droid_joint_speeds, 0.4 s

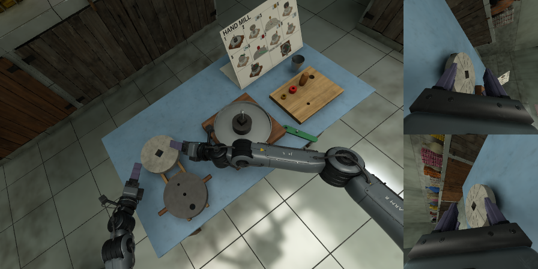R joints 73 16 -77 66 -17 -24 -38, 794 24 130, 83 44 -36, -7 -56 -83, 62. L joints 77 40 -86 61 -11 12 -40, 815 227 128, 78 -55 -30, -7 -55 83, 62. Torso joints 215. Base. Camera 419 20 867, 42 -11 -90, -58 -79 -18

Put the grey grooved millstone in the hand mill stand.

[0.00, 0.00, 0.00, 0.00, 0.00, 0.00, 0.00, 0.34, 0.00, 0.00, -0.01, 0.00, 0.01, 0.00, 0.00, 0.34, -0.088, 0.000, 0.000, 0.000]
